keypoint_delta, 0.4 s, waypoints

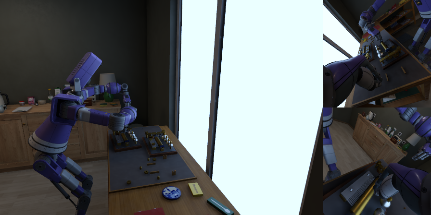R -299 619 1523, 0 100 1, -59 -1 81, 0, tips 12 41 123, 19 51 125, 6 44 68, -10 42 60. L -345 544 1911, 0 100 0, -42 0 91, 0, tips 15 -41 124, 23 -50 125, 6 -50 125, -10 -41 61. Base. Camera 748, 0 27 96, 100 0 0

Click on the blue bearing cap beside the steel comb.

R509504474510499504490499495t502503500i500498499m500500501r500500500 L500500500t500496499i499502499m500502499r500500500 B500500500
